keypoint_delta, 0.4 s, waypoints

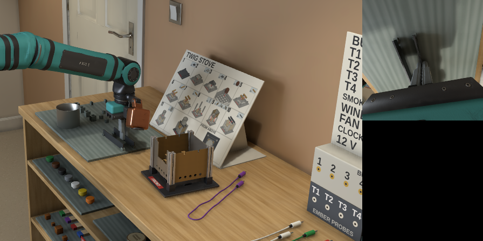R -159 768 1807, 0 100 0, 84 0 54, 2. Base. Camera 795, 2 36 93, 100 -4 0

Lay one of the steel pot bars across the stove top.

R504466494503499502495499497 B500500500
